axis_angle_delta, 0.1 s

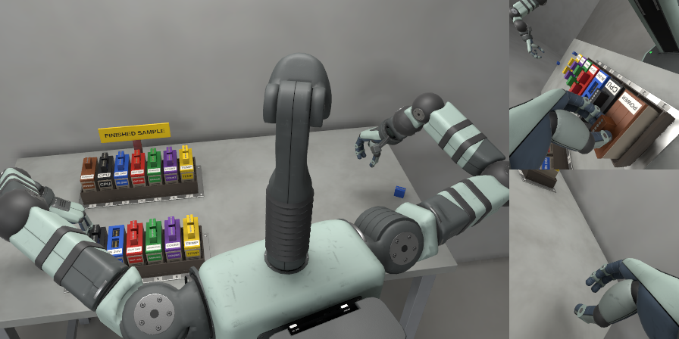R 449 -441 1020, 0 0 -100, 100 10 0, 29, tips 12 19 104, 20 60 105, 5 60 105, -9 34 55. L 541 311 955, 3 -3 -100, 29 96 -1, 14, tips 13 -24 105, 20 -51 105, 6 -51 105, -9 -36 47. Base. Camera -406 248 1873, 70 -30 -64, -40 -92 0

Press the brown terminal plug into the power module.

right position: -0.4 -4.6 -4.1; rotation: 0.00 -0.01 -1.00 18.7; gripper: 2.9; thumb: 0.0 0.0 0.0; index: 0.0 0.0 0.0; middle: 0.0 0.0 0.0; ring: 0.0 0.0 0.0
left position: 0.0 0.0 0.0; gripper: 1.5; thumb: 0.0 0.1 0.0; index: 0.0 -0.3 0.0; middle: 0.0 -0.3 0.0; ring: 0.0 0.0 0.0
base: 0.0 0.0 0.0
